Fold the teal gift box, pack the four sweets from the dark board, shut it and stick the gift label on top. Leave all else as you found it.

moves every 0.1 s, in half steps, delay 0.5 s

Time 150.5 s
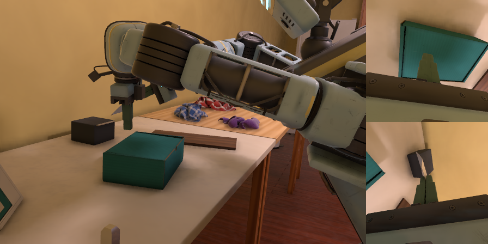C512 R466544525420547537455412515000e558496561 L466556473503599513521486597000e493505395

R520540423503496512500e438520439
R511554429503498512500e433530430
R507554445503500512500e442528432
R506552459502500508500e455530443 L502500508498500500500
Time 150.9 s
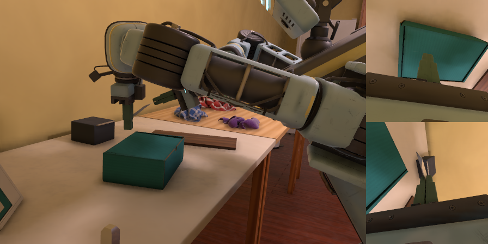C512 R483544510415542531459409510000e558495560 L466556473503599513521486597000e493505395

R509550477501500504500e470534468 L511504543490500502500
R512548491e479534482 L518512582484500504500
R515544501e486530485 L524526597483500504500
R514540499 L523536583486500503500
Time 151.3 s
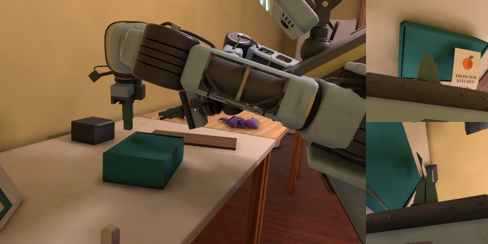C512 R487553494410533529467406507000e546498548 L466556473503599513521486597000e493505395

R508526498 L513526546
R501506498 L504506516499500502500
hold
hold
